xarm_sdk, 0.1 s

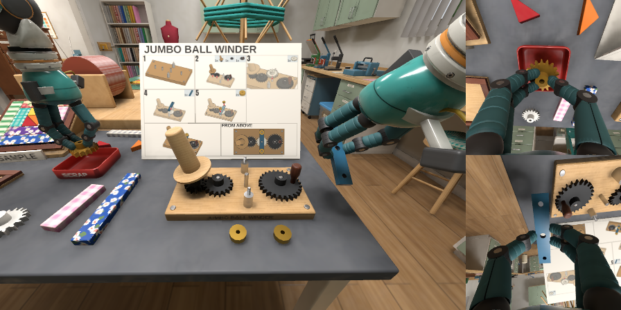R 437 -172 117, 56 10 -82, -3 100 9, 17, tips 0 -18 146, 12 16 146, -12 16 146. L 541 352 73, 0 1 -100, 2 -100 -1, 11, tips 0 14 145, 12 -13 146, -12 -13 146. Base. Head 0 32. Camera 198 0 251, 85 0 -53, 0 -100 0
right.set_servo_cartesian([437.1, -172.3, 116.8, 173.6, 33.9, 178.3])
right.set_gripper_position(114)
right.move_thumb(0.0, -17.9, 145.8)
right.move_index(11.5, 15.9, 146.5)
right.move_middle(-11.5, 16.4, 145.7)
left.set_servo_cartesian([541.1, 351.9, 72.9, -179.6, 0.0, 0.9])
left.set_gripper_position(72)
left.move_thumb(0.0, 14.5, 145.2)
left.move_index(11.5, -13.2, 146.4)
left.move_middle(-11.5, -13.4, 146.4)
base.move(0.0, 0.0, 0.0)
head.move(0.1, 32.2)

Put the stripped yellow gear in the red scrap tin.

right.set_servo_cartesian([437.0, -172.1, 116.6, 173.6, 33.9, 178.3])
right.set_gripper_position(15)
right.move_thumb(0.0, -5.2, 141.3)
right.move_index(11.5, 3.7, 141.9)
right.move_middle(-11.5, 7.0, 142.2)
left.set_servo_cartesian([541.1, 351.4, 70.1, -179.5, -0.1, 0.9])
left.set_gripper_position(0)
left.move_thumb(0.0, 2.7, 140.3)
left.move_index(11.5, -4.2, 143.3)
left.move_middle(-11.5, -3.5, 142.4)
base.move(0.0, -0.1, 0.0)
